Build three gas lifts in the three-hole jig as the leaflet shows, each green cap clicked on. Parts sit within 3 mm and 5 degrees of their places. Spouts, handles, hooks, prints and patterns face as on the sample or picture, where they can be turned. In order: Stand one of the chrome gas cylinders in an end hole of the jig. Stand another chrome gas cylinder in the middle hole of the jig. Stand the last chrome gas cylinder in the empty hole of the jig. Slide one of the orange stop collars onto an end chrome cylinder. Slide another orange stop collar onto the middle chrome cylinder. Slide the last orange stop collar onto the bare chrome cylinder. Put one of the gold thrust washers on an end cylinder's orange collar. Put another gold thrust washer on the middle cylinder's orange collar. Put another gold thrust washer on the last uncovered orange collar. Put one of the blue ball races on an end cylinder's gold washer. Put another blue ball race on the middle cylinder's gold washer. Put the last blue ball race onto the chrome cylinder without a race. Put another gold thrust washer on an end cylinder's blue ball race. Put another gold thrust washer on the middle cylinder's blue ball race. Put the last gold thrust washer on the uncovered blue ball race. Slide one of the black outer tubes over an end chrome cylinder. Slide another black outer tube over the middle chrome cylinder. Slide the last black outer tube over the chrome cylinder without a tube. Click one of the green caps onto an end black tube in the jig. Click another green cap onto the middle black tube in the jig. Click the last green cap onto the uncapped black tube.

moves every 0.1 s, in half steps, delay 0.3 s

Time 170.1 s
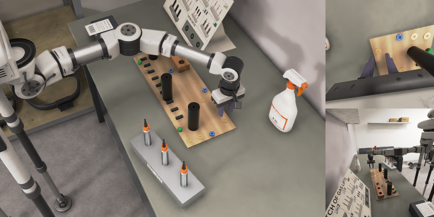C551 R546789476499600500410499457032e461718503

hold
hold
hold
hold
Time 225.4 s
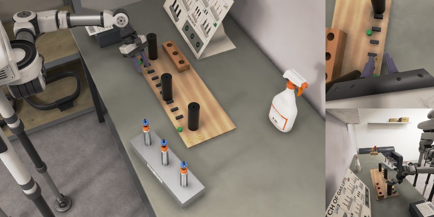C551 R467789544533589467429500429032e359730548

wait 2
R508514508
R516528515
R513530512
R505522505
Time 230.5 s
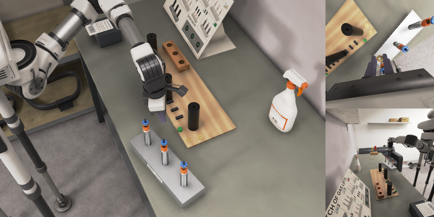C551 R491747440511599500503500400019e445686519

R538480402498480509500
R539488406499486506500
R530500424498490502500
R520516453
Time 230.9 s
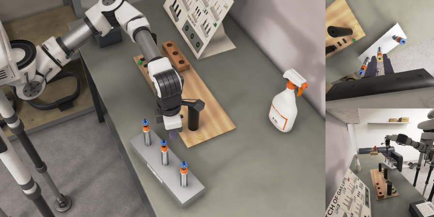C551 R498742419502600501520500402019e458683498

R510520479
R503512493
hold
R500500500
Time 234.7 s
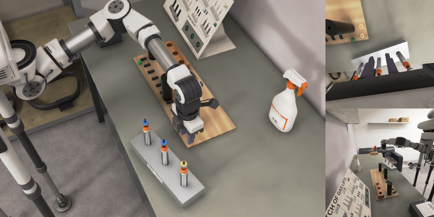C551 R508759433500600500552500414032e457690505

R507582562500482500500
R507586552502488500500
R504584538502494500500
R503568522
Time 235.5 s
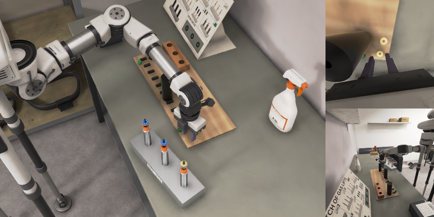C551 R511792455500600500568500427032e451707518

R500500500
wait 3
R502508500
R504516499498498500500
R504516499
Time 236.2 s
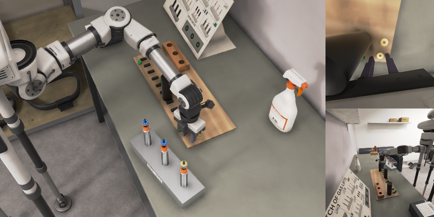C551 R511793455500600500568500427032e452708518

R502512500500500500500
hold
hold
hold
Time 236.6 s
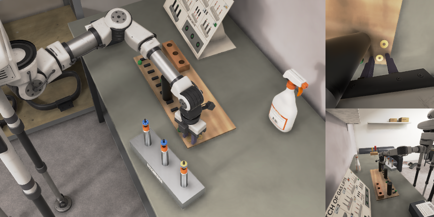C551 R512796455500600500569500428032e452709518

hold
R498502500500500500483
hold
hold
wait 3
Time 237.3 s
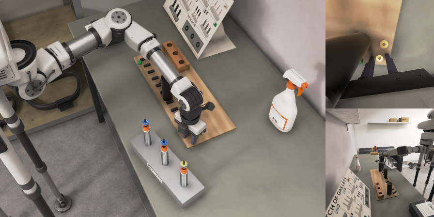C551 R512796455500600500569500427019e452709518

R500492500500500500496
R500476500
R497460497
R494452493
R491440488500498500500
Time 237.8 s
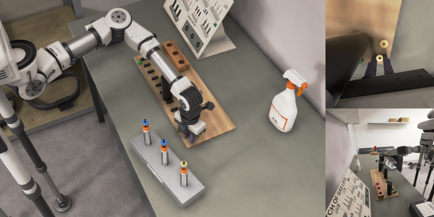C551 R512794455500600500569500427019e452708518

R483422479500494502500
R475410469500488502500
R468404458500484500500
R465404452500482500500
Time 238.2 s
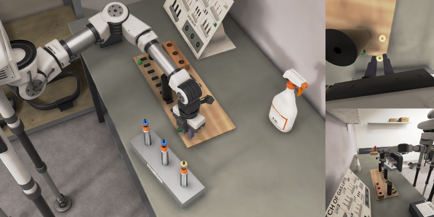C551 R510784453500600500570500428019e451703518

R460406449500480500500
R457410446500480502500e498456482
R455412442500478502500e506480482
R455418442500478500500e510488479
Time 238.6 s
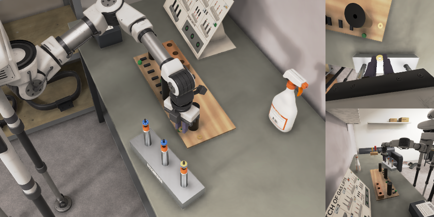C551 R503763444500600500578500437019e449691516

R457430444500480500500e516500478
R464458455500484500500e516504478
R477496470e513506485
R488514484e508506492
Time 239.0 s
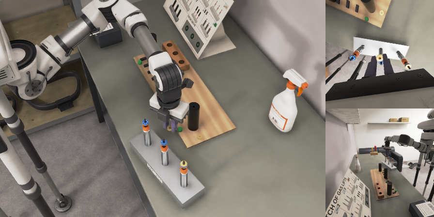C551 R492743430500600500588500452019e451685511

R495512495500498502500
hold
R500500500500500500500
hold
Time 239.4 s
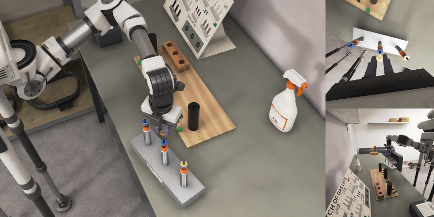C551 R489743426500600500589500455019e453686509

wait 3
R502514500
R502528498
R502536498
R502538500
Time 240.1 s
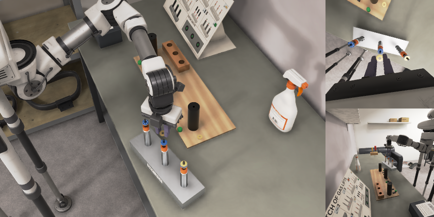C551 R489744426500600500590500455019e453686509

R500532500
R500526500
R500518500
R500514500
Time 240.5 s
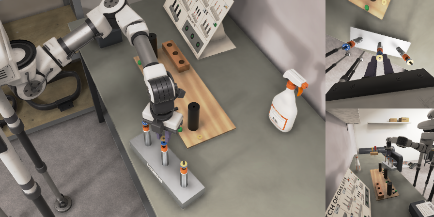C551 R489751426500600500590501455019e454689509

R500508500
hold
hold
R500500500500500500513
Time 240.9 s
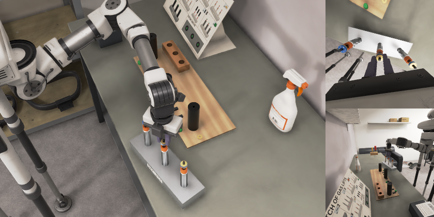C551 R489755426500600500589500455019e454691509

hold
hold
hold
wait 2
R500490500
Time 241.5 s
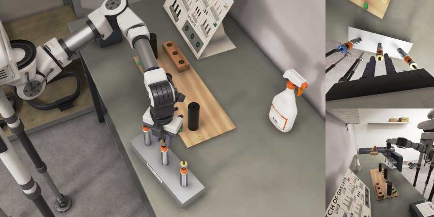C551 R489755426500600500589500455032e454691509

R502472502
R511460512500498500500
R526462525500492500500
R544484542500482500500
R557518557500470500500
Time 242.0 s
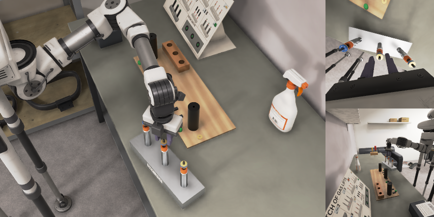C551 R489752426500600500589500455032e454690509

R565548566500464500500e493530524
R565564566500464498500e496538521
R563572562500464498500e499540516
R560576559500466500500
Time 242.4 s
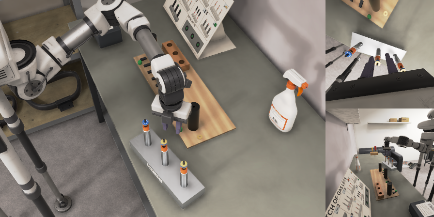C551 R498749434500600500595500467032e452688512

R555582554500470500500
R549588549502472500500
R541592538502480498500
R531596528500488498500
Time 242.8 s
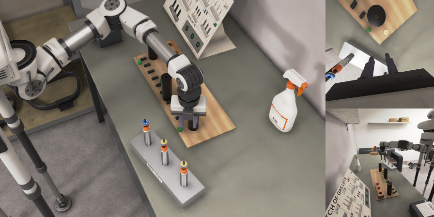C551 R511764448500600499600500493032e452697516

R518586519
R508566510
R503538503
R500516500
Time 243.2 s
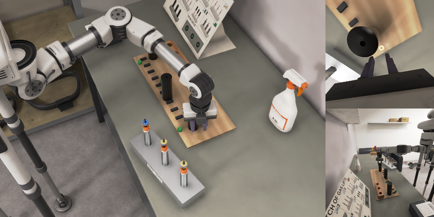C551 R520784456500600500600500509032e453707516

hold
hold
hold
hold
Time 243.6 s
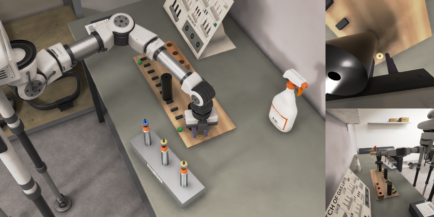C551 R521793458500600500600500509032e454713515

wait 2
R502508500
R502516502
R500516502
R500510500
hold
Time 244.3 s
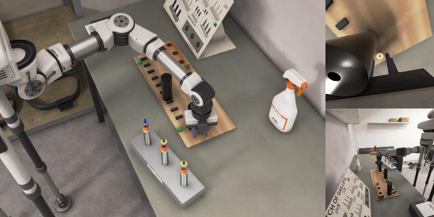C551 R521794458500600500600500509032e454713515

hold
hold
R500500500500500500484
hold
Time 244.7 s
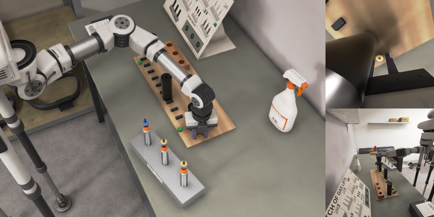C551 R521796458500600500600500509032e454714515

hold
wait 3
R500492500
R498476500500500500496
R496462499
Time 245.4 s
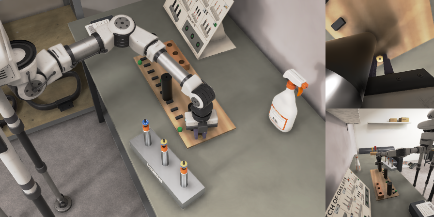C551 R521796458500600500600500509019e454714515

R494454499
R489442498
R478428494
R463416492500502500500
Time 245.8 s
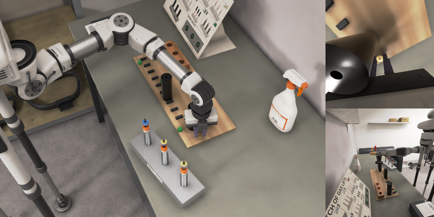C551 R521791458500600500600500509019e454710516

R448410487500506500500
R435414485500510502500e470452523
R427420483500512502500e468458523
R422424482500510502500
